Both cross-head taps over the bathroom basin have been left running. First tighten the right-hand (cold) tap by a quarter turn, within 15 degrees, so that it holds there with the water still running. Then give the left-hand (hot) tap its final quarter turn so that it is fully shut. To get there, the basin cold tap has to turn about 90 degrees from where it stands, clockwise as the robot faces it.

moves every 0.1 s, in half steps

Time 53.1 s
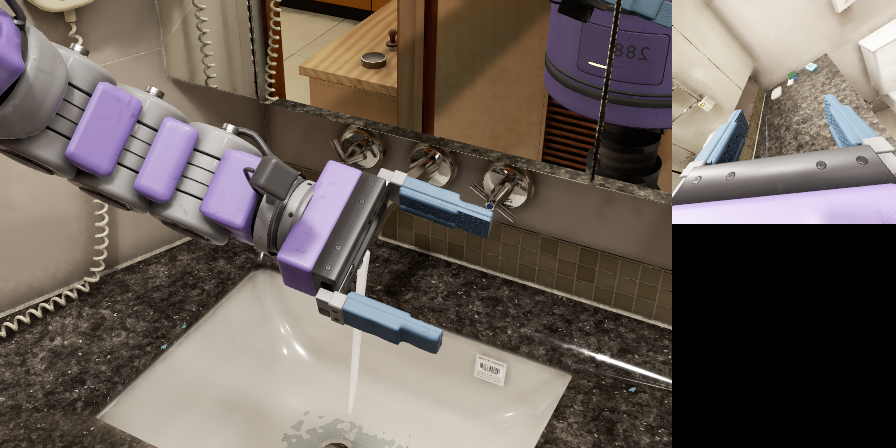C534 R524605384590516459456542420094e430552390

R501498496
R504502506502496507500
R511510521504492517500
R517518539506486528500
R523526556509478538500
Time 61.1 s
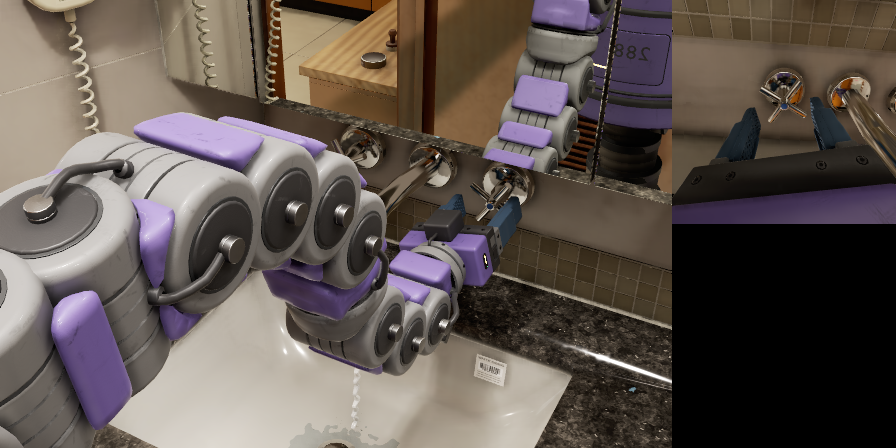C534 R542650476551499586417524550062e494599397

R460458431509500505500
R454434435512500507500
R440426449513500510500
R428426470515500510500
R411442498515500510500
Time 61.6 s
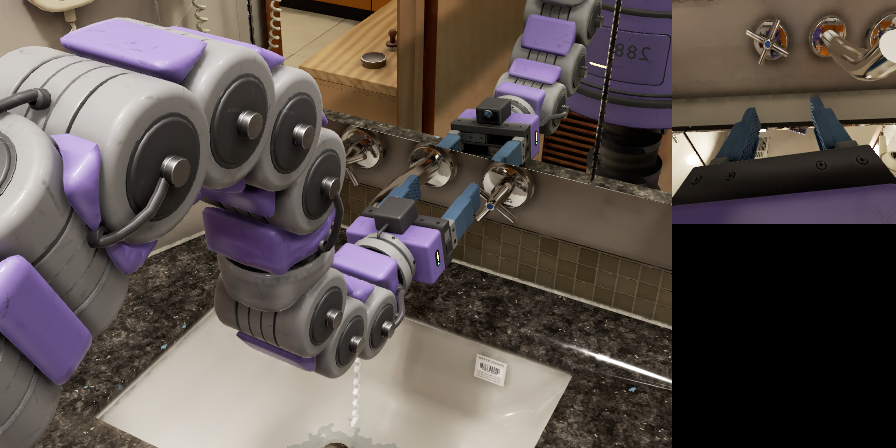C534 R528635463552495586415513552062e486582392

R401456522515500510500
R395476539513498511500
R395488549513496511500
R404502555510496513500
R410520560507496516500
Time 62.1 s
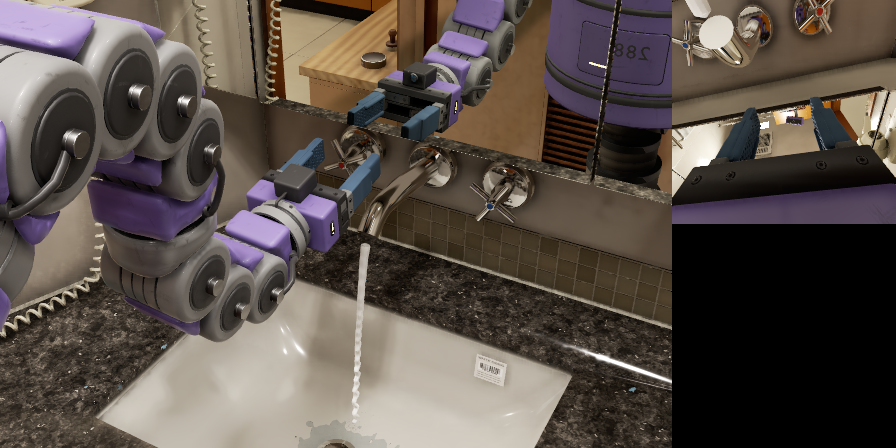C534 R499630476550491586413496550062e464580400

R425544561505498519500
R444562562505498521500
R475570555503500525500
R500568545501500524500
R513552533501500520500
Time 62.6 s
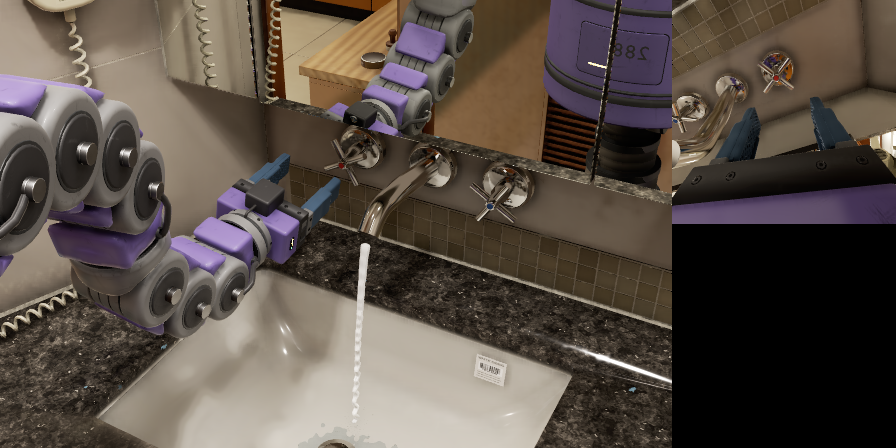C534 R490645491551497586416479549062e449595409

R517536522501500515500
R513514511501500509500
hold
hold
hold
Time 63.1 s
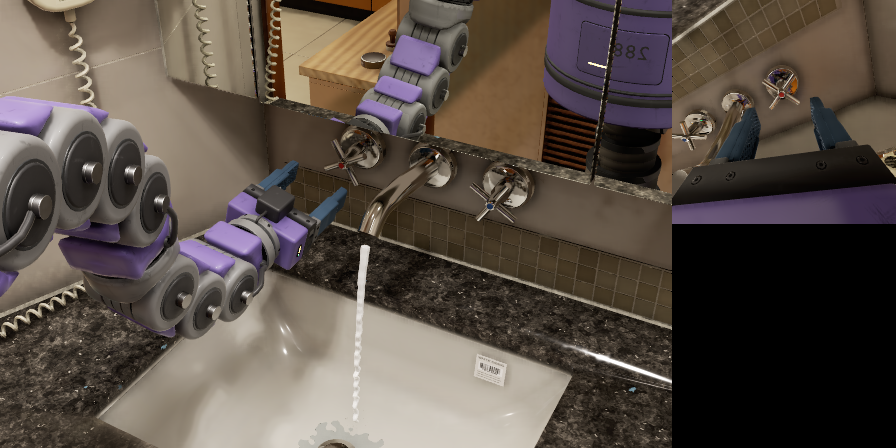C534 R492651494551500586417473549062e449599411

hold
hold
R503498497
R504498495
hold
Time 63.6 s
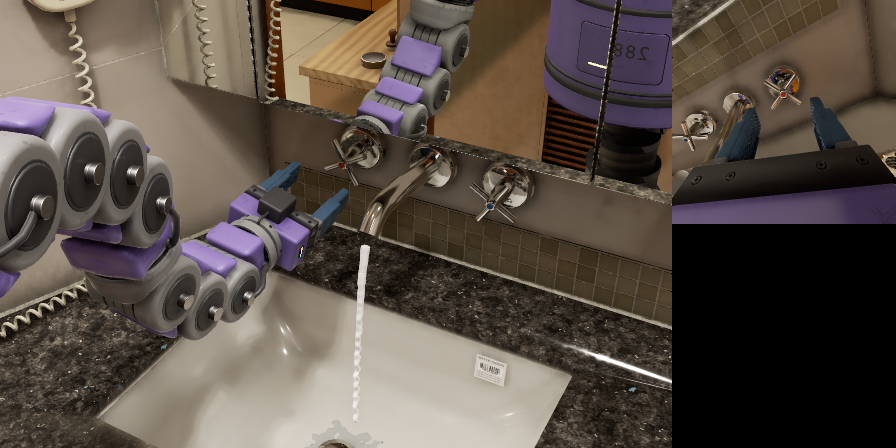C534 R493651494551500586417473549062e450600411

hold
hold
R514496518
R529496541500502500500
R538498556
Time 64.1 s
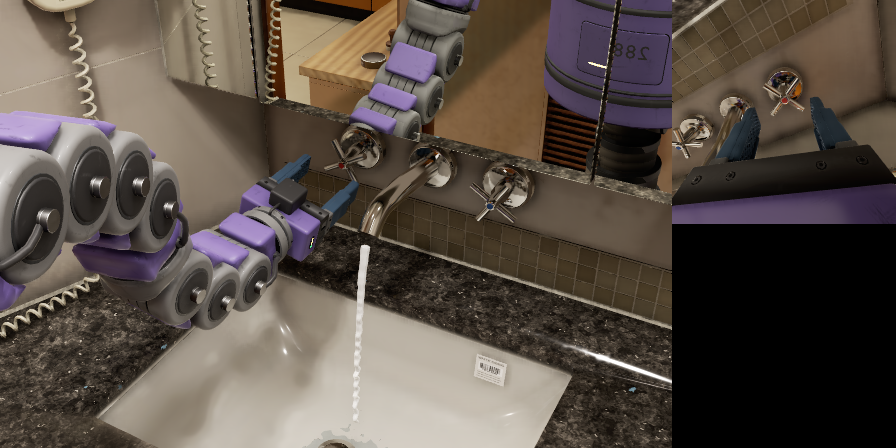C534 R497651500552500585418473550062e451602412

R539494560
R532494549498500499500
R522496532
R509494516
Re493520502
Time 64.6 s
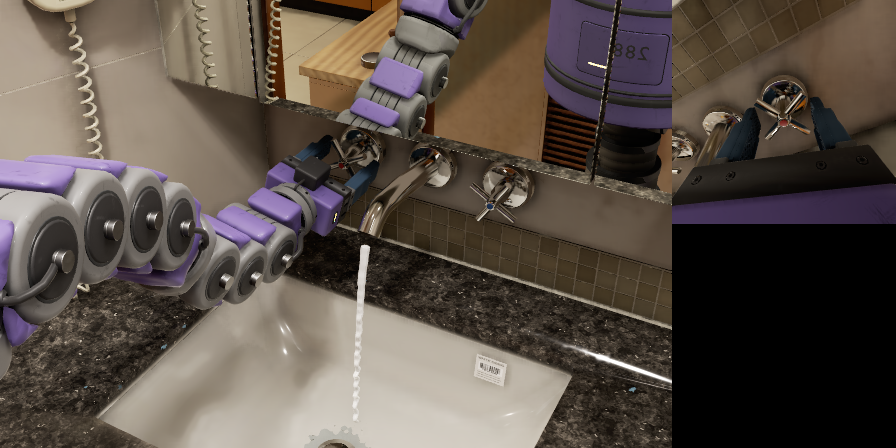C534 R503651511552500585418474550062e453610416

hold
R500496496500500500460
R503494497500500500460
R501498496500500500460
R501498496500500500460
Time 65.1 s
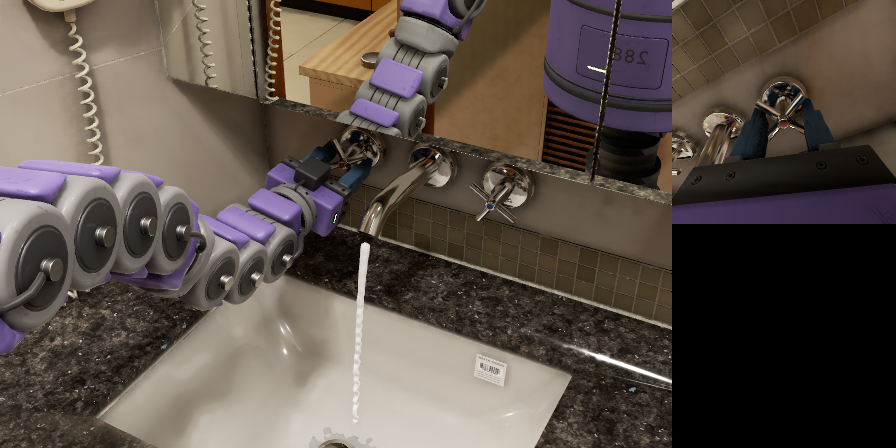C534 R503652511552500585418474550041e452610415

R501494496502500501490
R501492496502500501490
R501492496500500500490
R501492496501500498490
hold
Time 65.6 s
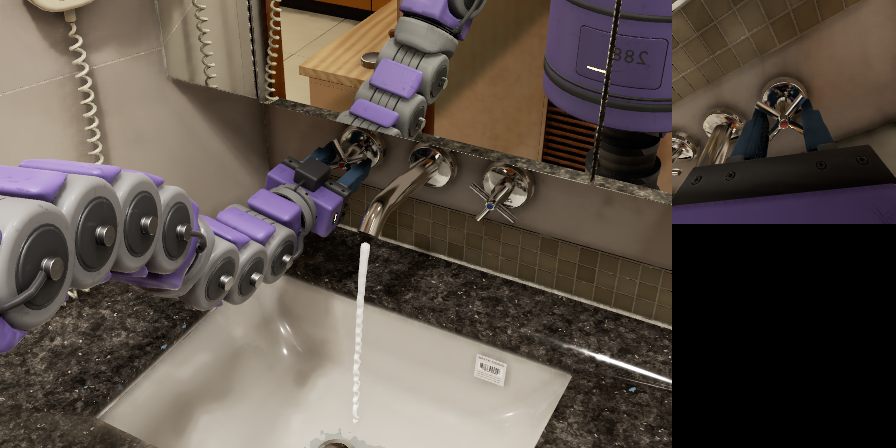C534 R503651511552501585418474550040e452610415

hold
hold
hold
R503492497514500520500
R503492497526500542500
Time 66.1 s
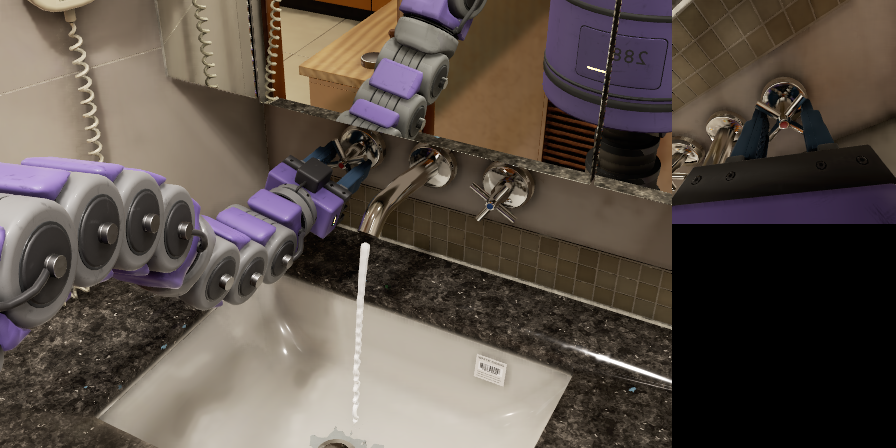C534 R503651511552500585421463548040e453610415

R504492495539500565500
R503492497550500582500
R503492497555500590500
R503492497556500593500
R503492497557500591500
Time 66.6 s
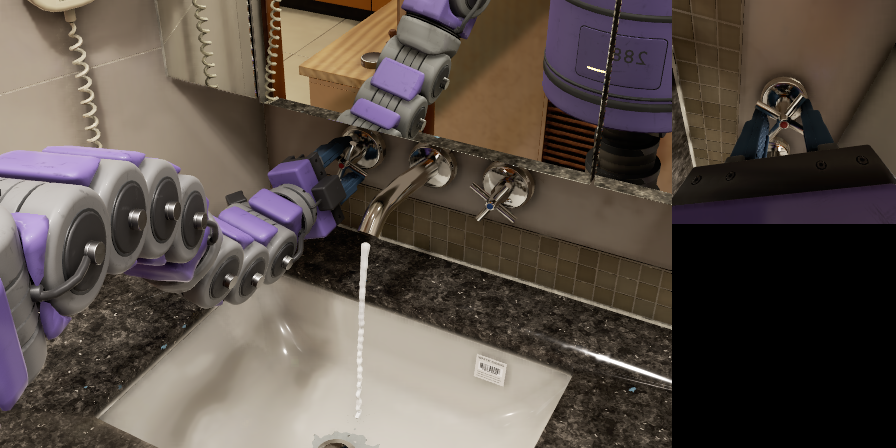C534 R503651511552501585474405516040e456608416

R503492497553500585500
R503492497542500568500
R503492497532500551500
R503492497523500535500
R501492496515500521500
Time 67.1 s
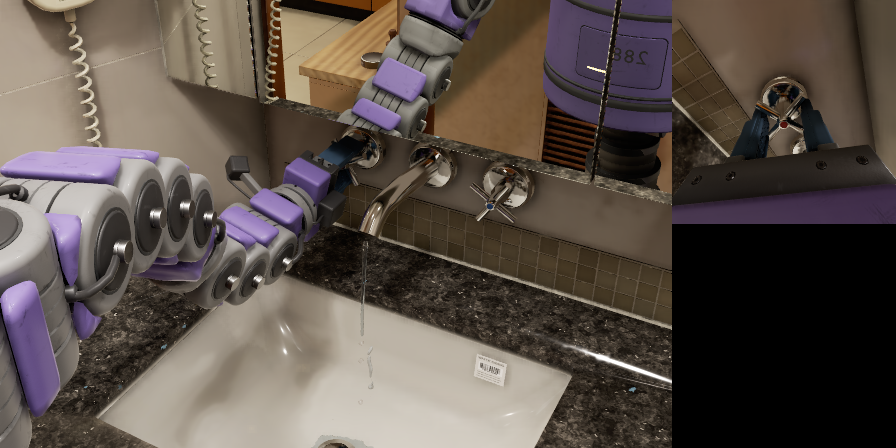C534 R503651511552501585522403487041e458608416

R503492497508500512500
hold
hold
R503492497505500508513
hold
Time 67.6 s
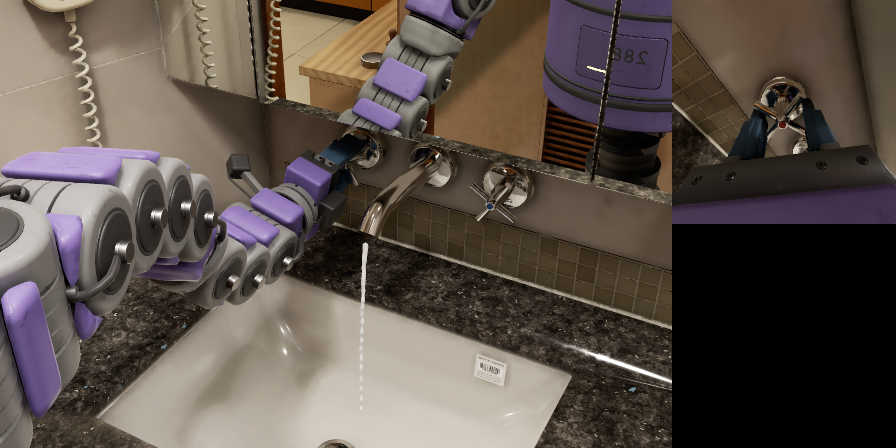C534 R503651511552500585523404486044e458608416

hold
hold
R498498495501500503509
R491498484504500501500
R485498473503500503500
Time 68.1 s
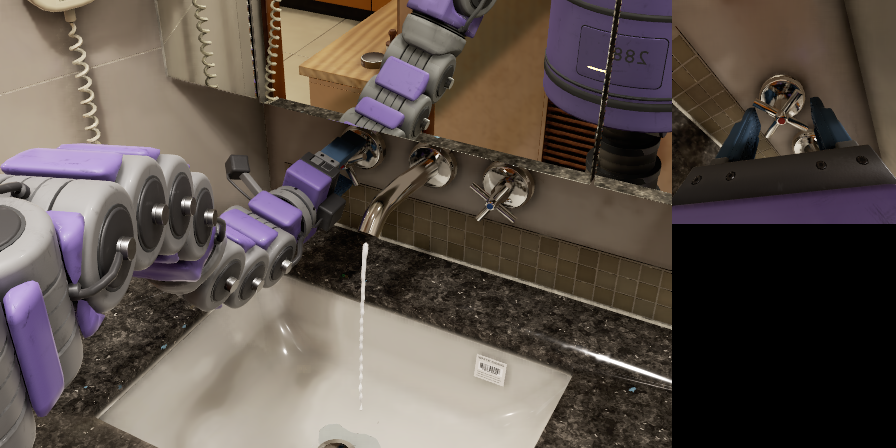C534 R502651508552500586526405484063e458607415

R475496458502500505500
R467494447499500508511
R462496438489502511500
R461492434480502514513
R461492434470502516500
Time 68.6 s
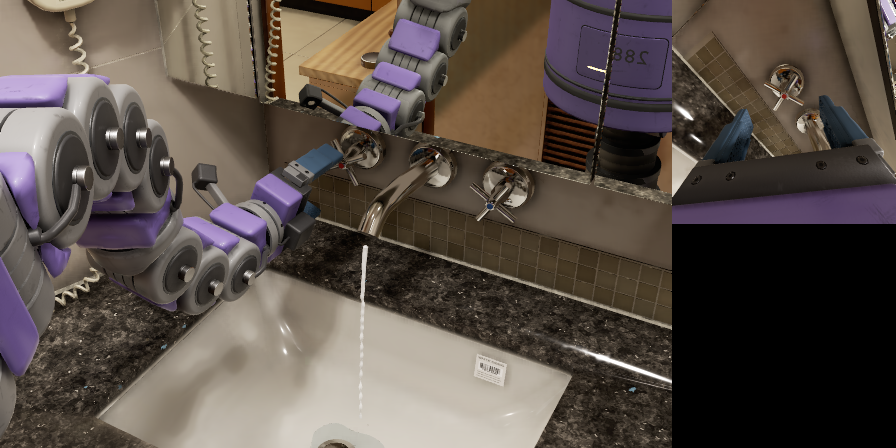C534 R493650493552513585535407493084e451593411

R464488439465502519512
R464484443465500519500
R468488445463500518500
R472490451463498518500
R474488456468498517500
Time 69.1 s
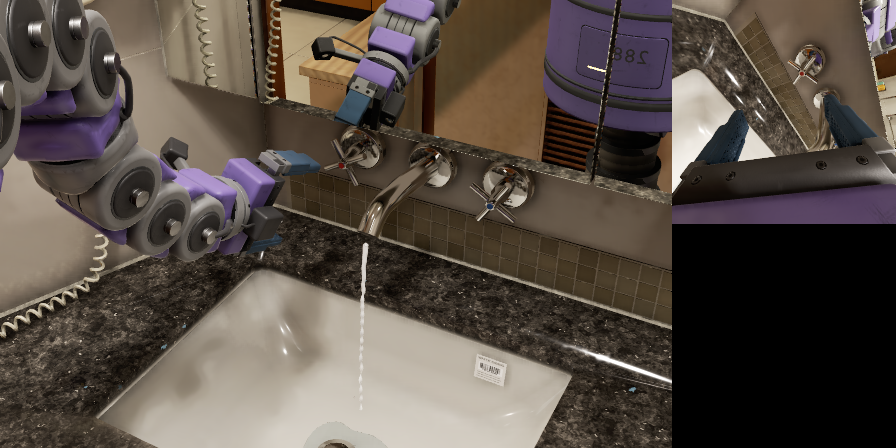C534 R484648479546547575550416522094e445567404

R482488463475498514500
R484490475483498511500
R492494486490498505500
R498496495
hold
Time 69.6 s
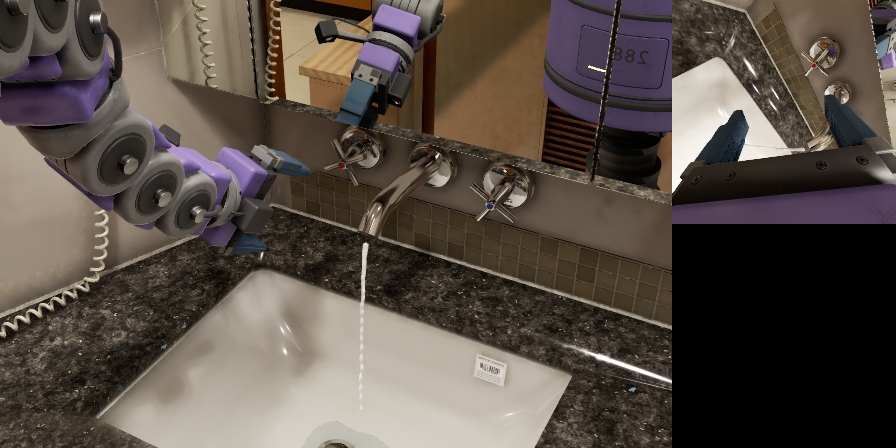C534 R481647475543557570554422531094e445558401

R501496496
hold
hold
hold
hold
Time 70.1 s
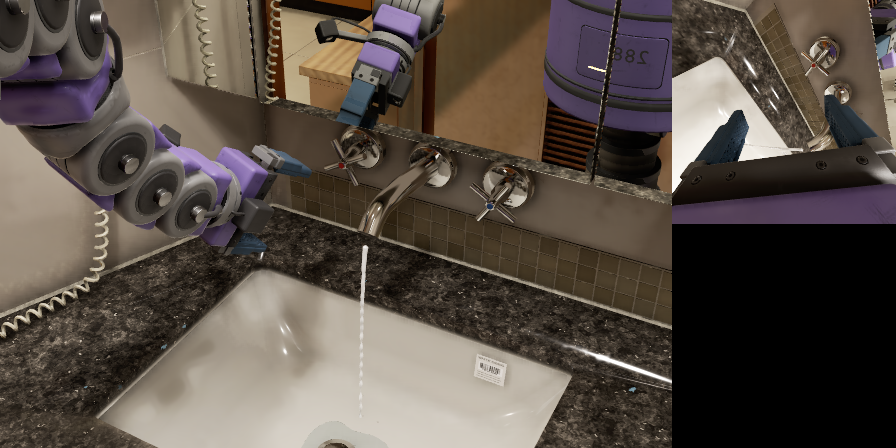C534 R481646475543557570554422531094e445558401

hold
hold
hold
hold
hold
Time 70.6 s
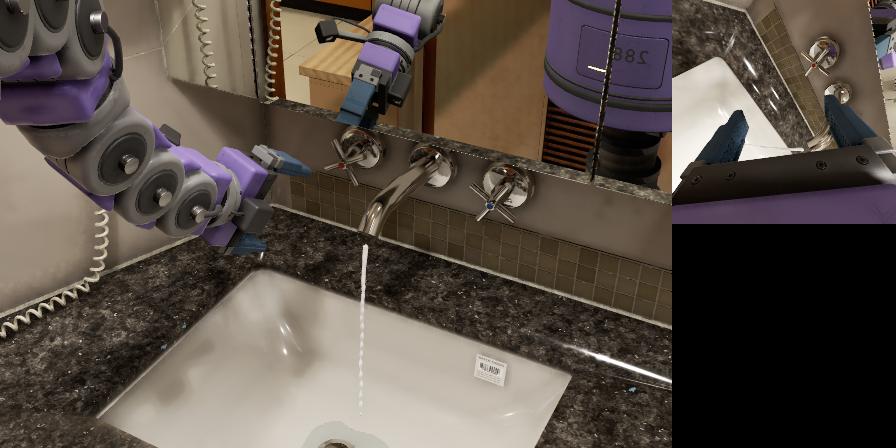C534 R481646475543557570554422531094e445558401

hold
hold
hold
hold
hold
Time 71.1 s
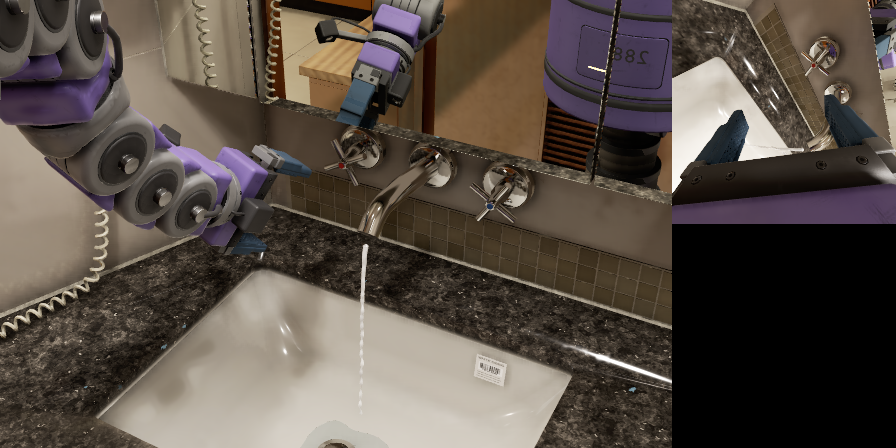C534 R481646475543557570554422531094e445558401

done
